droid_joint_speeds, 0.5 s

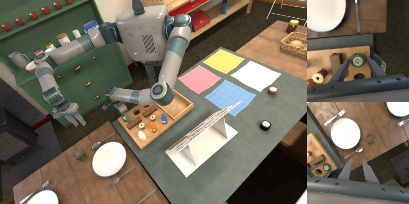R joints 87 54 -90 102 -93 88 -143, 604 -346 218, 1 0 -100, 19 -98 0, 41. L joints 72 -5 -103 96 71 -81 67, 426 -158 45, 0 0 -100, -60 -80 0, 70. Torso joints 791. Base. Camera 1026 367 985, -60 -28 -75, -21 96 -19

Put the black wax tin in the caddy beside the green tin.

[0.00, 0.00, 0.00, 0.00, 0.00, 0.00, 0.00, 0.68, 0.15, 0.06, 0.15, 0.20, 0.15, -0.15, 0.09, 0.45, 0.000, 0.000, 0.000, 0.000]
